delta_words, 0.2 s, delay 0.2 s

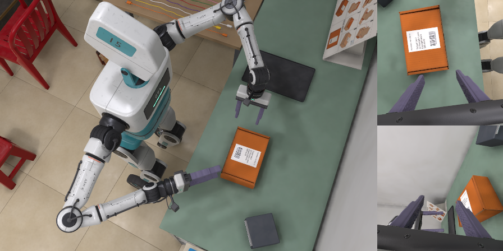R 49 1347 353, 94 10 32, -11 99 -1, 80. L 192 1401 604, -8 97 -22, -93 1 36, 80. Base. Camera 2422, -4 93 38, 100 4 0

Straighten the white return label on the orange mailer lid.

R left 1 up 4 near 2 tipaway 0 close 1 L right 19 up 19 away 58 tipnear 1 tipleft 1 B500500500
